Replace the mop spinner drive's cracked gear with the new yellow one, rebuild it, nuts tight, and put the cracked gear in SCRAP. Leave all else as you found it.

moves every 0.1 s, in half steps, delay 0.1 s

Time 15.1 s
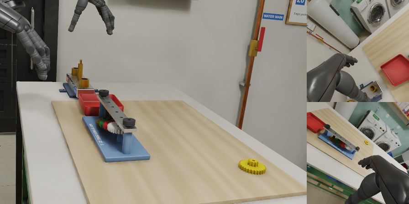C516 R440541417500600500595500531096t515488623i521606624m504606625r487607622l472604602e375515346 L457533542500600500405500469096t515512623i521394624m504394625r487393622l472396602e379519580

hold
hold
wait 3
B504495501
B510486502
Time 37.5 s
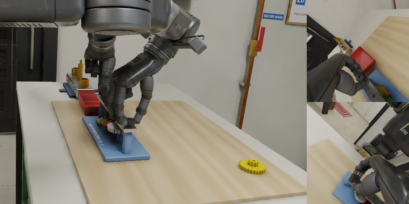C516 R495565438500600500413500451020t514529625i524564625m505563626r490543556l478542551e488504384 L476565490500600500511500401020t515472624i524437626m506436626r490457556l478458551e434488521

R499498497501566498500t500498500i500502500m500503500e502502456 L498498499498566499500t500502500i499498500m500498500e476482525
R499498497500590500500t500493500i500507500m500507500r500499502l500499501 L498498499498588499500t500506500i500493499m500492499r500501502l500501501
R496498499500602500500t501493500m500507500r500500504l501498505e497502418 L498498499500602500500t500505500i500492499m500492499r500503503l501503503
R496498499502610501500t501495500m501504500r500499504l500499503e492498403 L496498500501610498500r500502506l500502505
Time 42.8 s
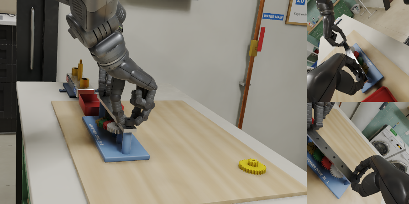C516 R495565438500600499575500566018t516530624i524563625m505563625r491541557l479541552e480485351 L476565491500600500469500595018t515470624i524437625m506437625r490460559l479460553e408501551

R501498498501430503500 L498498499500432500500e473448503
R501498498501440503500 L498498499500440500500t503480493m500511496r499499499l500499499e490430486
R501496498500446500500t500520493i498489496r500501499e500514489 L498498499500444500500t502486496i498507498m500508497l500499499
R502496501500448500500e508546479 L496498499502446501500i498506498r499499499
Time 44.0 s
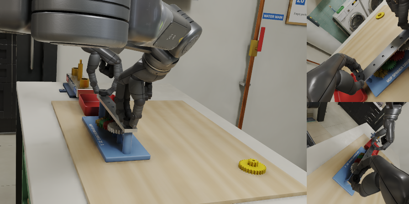C516 R496565438500600500440500580018t516531624i523563625m505563625r490542556l478542551e483504348 L475565490500600499403500477017t515469624i525437625m505437625r490457556l478458551e408488548

R498496499500384500500 L501498498502382501500
R498498499500386500500t499520493r500501500e517498607 L501496498502384501500e583496416
R498498499498388499500e508484604 L498496499502386501500e568498423
R497496501498392499500 L498496499502392501500
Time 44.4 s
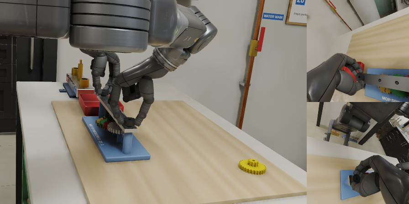C516 R496565438500600501401500511018t515531624i523563625m505563625r490543556l478542551e488508368 L476565490500600499451500413017t514470624i524438625m505437625r490457556l478458551e425488534

R497496501498402499500e499490577 L499498497501402503500t505479493m500509496e546514447
R497496501498422499500e496482556 L499496497499422502500e531494452
R496496499499456497500 L497496497499454502500
hold
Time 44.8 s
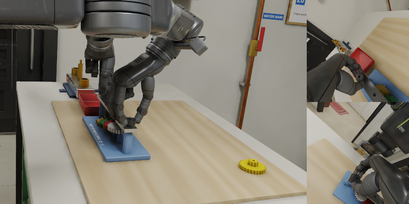C516 R496565438499600500413499451018t515531624i523563625m505563625r490543556l478542551e488505384 L476565490501600500510500401017t514470624i525438625m505437625r490457556l478458551e434488522

Lt504481494i497509497
R498496499 L498498499500500500500t503486496i498507497m501507497
R498496499500500500500
hold
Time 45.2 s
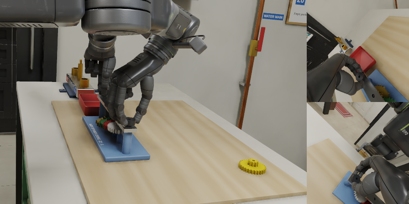C516 R496565438500600500414500449018t514531624i523563625m505563625r490543556l478542551e488504385 L476565490500600500513500401018t515470624i524437625m506436625r490457556l478458551e434487521

Rt500518494i499490497m500491496 Lt503487496i498507498
Rt500508498i499496499m500496499 Lt501494499i499503499m500503499
R498496499500502500500t500499500i500501500m500501500 L498496499500502500500t500501500i500499500m499500500
R496496499500506500500t500499500 L498496499500506500500t500501500m500499500
R498498499500512500500t500499500i500502500m500501500 L498498499500512500500t500501500i500498500m500498500
R498498499501532498500t500498500i500502500m500502500 L498498499500532500500t500502500i500498500m500498500
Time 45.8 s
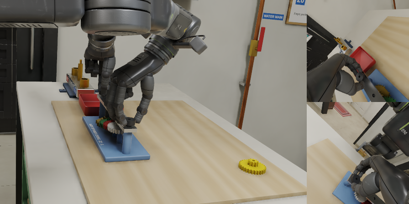C516 R496565438500600500413500451022t514528624i524565625m505565626r490543556l478542551e488504385 L476565490500600500510500401022t515472624i524435625m506435626r490457556l478458551e434487521

R498498499501558498500t500497500i500504500m500504500e503500465 L496498499500558500500t500504500i500496500m500496500e479480522
R496498499500582500500t500494500i500507500m500506500r500498503l500498504 L496498500500582500500t500506500i500495500m500494499r500502504l500502504
R497498497500600500500t501495500i500505500m501505500r500497504l500499503e500500423 L496498500500600500500i500495500l500501503
R497498497500610500500r500499505l501498506 L497498501500608500500m500498500r500502507l501502506
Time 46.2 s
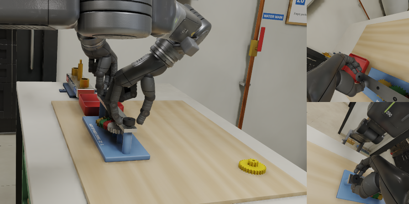C516 R496565438500600500400500494031t514524624i524570625m505570626r490542558l478541552e489505377 L476565490500600500466500406031t514476624i524431625m506429625r490458558l478459553e430484526

R498498499500614500500r500499503l500499503e487494399 L497498501500612500500r500500504e429492574
R498498499502614501500l500500502 L496498500498614499500r500500504l500500503
R498496499503614499500r500500502l500500502e473480402 L496498500498614499500r500500502l500500502e415506572
R496496499501606498500r500500502 L497498501498606499500r500500502l500500502
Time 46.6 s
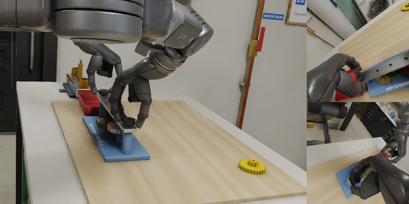C516 R496565438500600499427500569035t515522624i524572625m506572626r490540562l478540556e486504357 L475565490499600500408499460034t514478624i524428625m506428625r490459563l478460557e416483540

R496496499501600498500r500500502e471460435 L499496502500600500500r500500502e437502540
R496500500502586501500r500500502l500500502 L499498502498586499500
R497498501502570501500r500500502 L499498502498570499500r500501501e474478505
R498498499502560501500r500500502l501500501 L499498502498560499500
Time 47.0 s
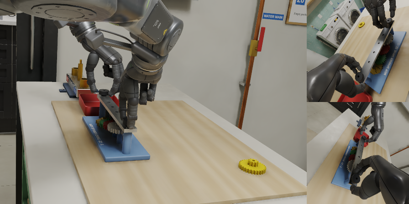C516 R495565438500600499486501599035t515522624i524572625m506572626r490540564l478539559e480496344 L475565490499600500404499526034t514478624i524428625m506428625r490459566l478461559e403484549

R498496499501556498500e485438505 L501496503501556498500e493498502
R496498499500554500500 L502498501500554500500e492538521
R496498500500552500500e493462512 L500498500498552499500e491570529
R496498500500556500500e501506498 L497498501498556499500e495590530
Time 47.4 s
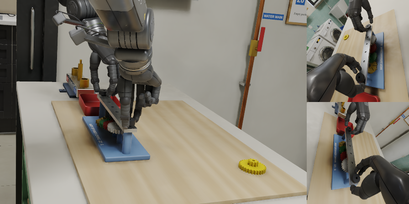C516 R495565437500600500525500597035t515522624i524572625m506572626r490540566l479539559e477485344 L476565490499600500421499562034t514478624i524428625m506428625r490460566l478461559e402484550

R497498501500562500500e510538491 L497498501500562500500e503590520
R500496500500570500500e516550502 L498498499500570500500
R503496499500584500500e523548524 L498498499501582498500
R500498500501596498500 L499498497501596498500
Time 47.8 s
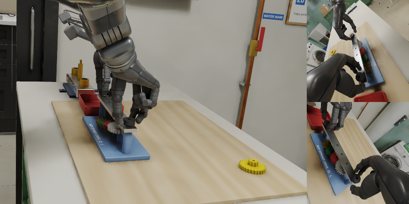C516 R495565438499600499565501576035t515522624i524572625m506572626r490540566l479539559e479490343 L476565491499600500456500590034t514478624i524428625m506428625r490460566l478461559e403501554

R499498502501606498500e530500584 L499498497500608500500
R499498502501612498500 L498498499500612500500
R499498502498616499500e524492616 L498498499500616500500e585510434
R496498500498616499500e515488617 L498498499500616500500
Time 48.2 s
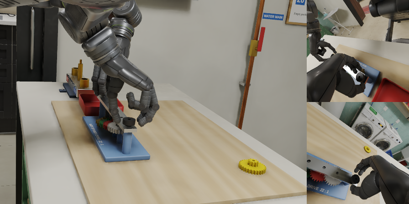C516 R495565438500600501599500510035t515522624i524572625m506572626r490540566l479539559e484493358 L476565491500600500530500595034t514478624i524428625m506428625r490460566l478461559e416508547

R496496500498614499500 L501498498500614500500e574490423
R496498499497610501500e499492598 L498500499503608499500
R496498499499598502500e490476582 L498496499503598499500
R498498499500580500500e487474561 L498498499504580500500e537482448
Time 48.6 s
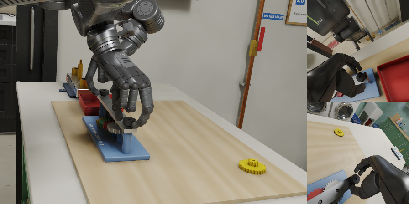C516 R495565438500600500577500436035t515522624i524572625m506572626r490540566l479539559e486491379 L476565490500600499589501546034t514478624i524428625m506428625r490460566l478461559e431507532

R497496501500546500500 L500498500503546499500
R498498499 L500498500503516499500
R498500499500502500500
hold
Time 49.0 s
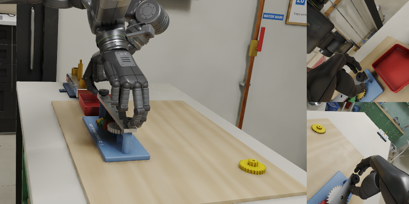C516 R495565438500600500556500417035t515522624i524572625m506572626r490540566l479539559e485488387 L476565490500600500598500519034t514478624i524428625m506428625r490460566l478461559e435505526

R498498499m500499500 L497498501500500500500m500501500
Rt500505500i500495500m500494500 Lt501496500i499504500m500505500
R500498500500498500500 L498498499500498500500
R500498500500496500500i500495500m500494499 L498498499t500496500m500505500
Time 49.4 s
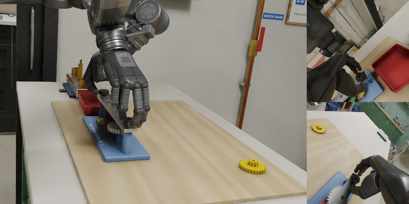C516 R495565438500600500556500417030t515524624i524569625m506569626r490540566l479539559e485488387 L476565491500600500598500519030t515476624i524430625m506431625r490460566l478461559e435505526

Rt500504500i500495500m500494499 L498498499501496498500t500496500i500504500m500505500
R498498499500496500500t500504500i500495500m500494500 L498498499501496498500m500505500
R498498499500496500500t500504500i500495500m501500500 L498496499500496500500t500496500i500504500m500501499
R498498499500478500500t500499500i500497500m500501500 L498498499500478500500t500496500i500504500m500500499
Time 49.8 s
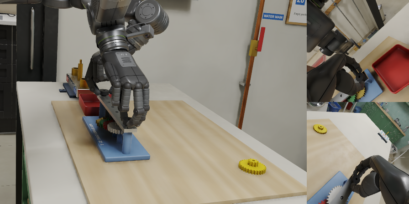C516 R495565438500600500558500419021t515528625i524564626m506564626r490540566l479539559e485488387 L476565491500600500598500521022t515472624i524434625m506436626r490460566l478461559e435505526

R498498499500448500500t500508498i499497499m500495498r500500499e499484476 L498498499500448500500t500499500i500499500m500502499e481502527
R496498499500418500500t501516495i499494497m499491496r500500497l500500497 L497498501500420500500t501493498i500503499m500506498r500500499l501500499
R496496499500400500500t500513496i499495498m500493497 L497498501500400500500t502489497i499505498m500507498r500500497l501500497e452498559
R496496499500392500500t500514496i499495498r500500497 L497498501500390500500t503487496i499506498m500507497
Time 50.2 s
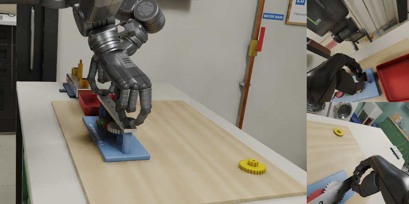C516 R495565438500600500586500449018t517529624i524562625m506563625r490540564l479539558e485486382 L476565491500600500581500559020t514471624i524435625m506436625r490460565l479461559e431506531

R497496497500386500500t499515495i499493498m500493497r500500497l501500498e491490396 L497496501501384498500t503485495i499506498m500508497r500500497
R497496497500384500500t499517495i499492498m499491497l501501498 L496496500501384498500t503484495i499507498m500509497r500500497l500500498e417492571
R499496497500384500500t499519494i499491497m499490496r500500497l501501498 L496496500498384499500t503482495i499509498m500510497l500499498e417478560
R500496496502390501500t499519494r500500497l500500498 L496496500498392499500t503482494m499510496r500500497l500499498
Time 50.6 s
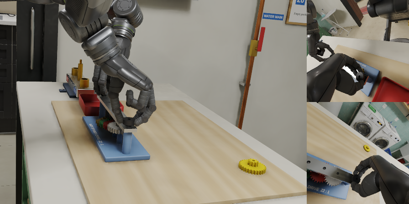C516 R495565438500600499596501527018t517530624i524563625m506564625r490540561l479540555e483484363 L476565491500600501513499599018t514470624i524436625m506437625r490460562l479460555e417504546

R500496496502398501500i498491497l500500498 L496498499499400497500r500500497l500499498
R501498496502410501500r500501497l500500498 L496498499501410498500m499511496l500499498
R501496496502426501500e484490470 L496496499500424500500i498509497m500510496r500499498l500499498e467444502
R501496496502436501500 L498498499498436499500
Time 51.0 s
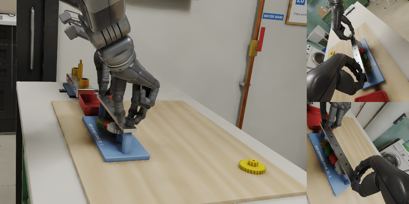C516 R495565438500600498556501583018t517531624i523563625m506564625r491541558l479540552e479485346 L476565491500600500447499585018t515469624i524436625m506437625r490460558l478459553e403498553

R503496497502442501500r499501499l500501499e496508488 L498498499501442498500
R503496499502444501500e505540481 L496498499502444501500t503482494r499499499l500500499
R503496499502446501500e510564478 L496498499502444501500e505456481
R503496499502444501500t498519493r500502499l500501499e513578483 L497498497499442502500e503500499
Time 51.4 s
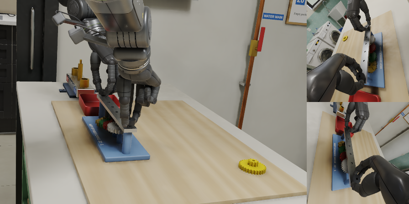C516 R495565438500600499518501598018t517531624i523563625m506564625r490542556l479541551e478487343 L476565491500600500418500557018t515469624i523436625m506438625r490459557l478458552e401485550

R503496499502440501500 L497498497500438500500r500499499e504538512
R500496500500432500500 L498498499500432500500e513552511
R500496500500418500500 L498498499500416500500e530548501
R502496501499404502500 L500498500500402500500
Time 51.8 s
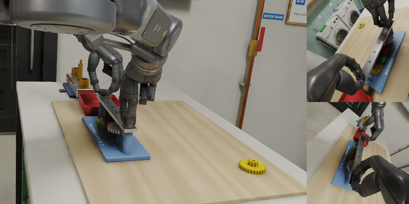C516 R495565438501600499473501596018t516531624i523563625m506564625r490543556l478542551e481500343 L475565491499600500401499515018t515469624i523436625m506438625r490458556l478459551e402489551

R500496500501394503500 L501498498501392498500
R500496500501388503500 L501496498502386501500e591496434
R499496502499386502500 L501498498502384501500e591490425
R499496504500386500500e518502610 L501498498502384501500e585490417
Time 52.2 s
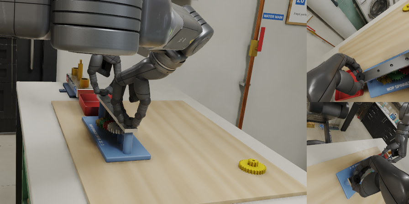C516 R496565438500600500414500551018t515530624i523562625m506564625r490543556l478542551e486507357 L476564490500600499419499442018t515470624i523436625m506438625r490458556l478459551e416492544

R495498502499386502500e511494607 L498498499502384501500
R497496503498390499500 L500496500502388501500t504480494i499507498m500508497r500499499e560498427
R497496503498402499500 L498498499501402503500e543478433
R497496503498418499500e495484562 L498496499500418500500e531474441
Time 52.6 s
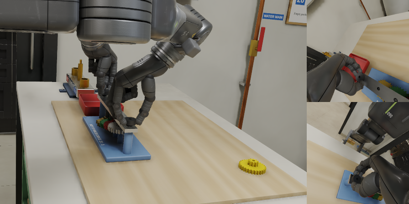C516 R496565438500600501403501475018t515530624i523562625m506564625r490543556l478542551e489506377 L476565490500600500484500401018t514470624i523437625m506438625r490457556l478459551e430491529

R495496502497452501500 L496496499500452500500
hold
L496498499499496502500
hold
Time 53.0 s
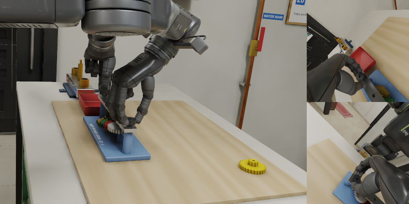C516 R496565438500600500415500448018t515530624i523562625m506564625r490543556l478542551e488504385 L476564490501600500513500401018t515470624i523436625m506438625r490457556l478459551e434488522

hold
hold
Rt498519493
L496496500
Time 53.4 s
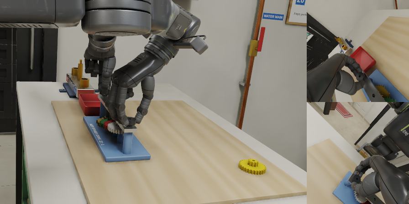C516 R496565438500600500415500448018t515530624i523562625m506564625r490543556l478542551e488504385 L476564490500600500513500401018t516469624i523436625m506438625r490457556l478459551e434488521

hold
hold
Rt499518494 Lt502483494i499509497
R497496503500502500500t499509498i500496499m500495499 L497498501t501492498i499504499m500504498
R497496503500504500500t500499500i500501500m500500501 L499498502500504500500t500501500i499500500m500499500
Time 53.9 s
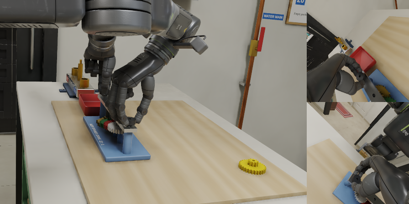C516 R496565438500600500415500448018t515530624i523562625m506564625r490543556l478542551e488504385 L476564490500600500513500401018t516469624i524435625m506438625r490457556l478459551e434488522

R497496503500508500500m500501500 L499498502500508500500i500499500
R497496501500516500500t500499500i499502500m500501499 L497498501500516500500t500501500i500498500m500498500
R497498501500540500500t499498500i500502500m500502499 L497498501500540500500t500501500i500498500m500498500
R498498499501568498500t500497500i500503500m500503500e503500458 L497498501500566500500t500503500i500497500m500496500e476480525
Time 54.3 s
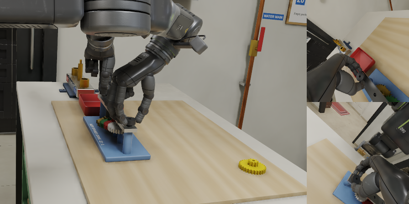C516 R496564438500600500410500456022t515528624i523565625m506566625r490543556l478542551e488505384 L476564490500600500504500400022t516472624i523433625m506436625r490457556l478459551e434488522

R496498499499590497500t500494500i500507500m500507500r500499502l500499501 L497498501500588500500t499507500i500494500m500493500r500501502l501502502
R496496499500604500500i500507500m500505500r500498506l501498505e498500416 L498498499500602500500i500496500r500502506l501502505
R496498499502610501500r500498504l500498504 L496498499498610499500t499504500r500501505l500501504e436488567
R499498497500614500500i500501500r500498507l501498506 L496498500498614499500r500501503l500501503
